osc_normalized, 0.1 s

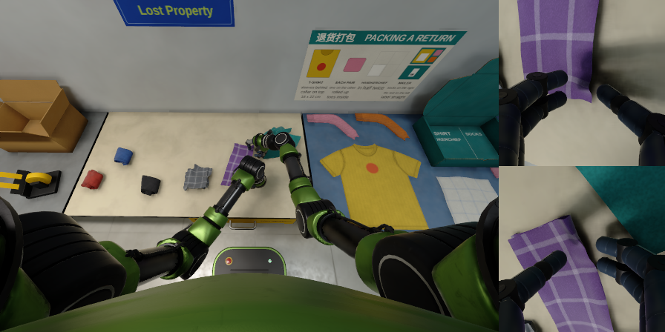R 641 -22 832, 21 29 -93, -45 -82 -36, 28, tips 0 -24 145, 12 22 146, -12 22 146. L 467 23 833, 27 41 -87, -24 -84 -48, 28, tips 0 23 145, 12 -22 147, -12 -22 146. Base. Head 0 62. Camera 98 0 1694, 47 0 -88, 0 -100 0

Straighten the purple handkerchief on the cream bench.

[0.001, -0.006, 0.010, -0.021, 0.010, 0.000, 0.55, 0.000, 0.000, 0.000, 0.000, 0.000, 0.000, 0.000, 0.000, 0.000, -0.004, -0.001, 0.012, -0.023, -0.002, -0.004, 0.55, 0.000, 0.000, 0.000, 0.000, 0.000, 0.000, 0.000, 0.000, 0.000, 0.000, 0.000, 0.000, 0.000, 0.000]
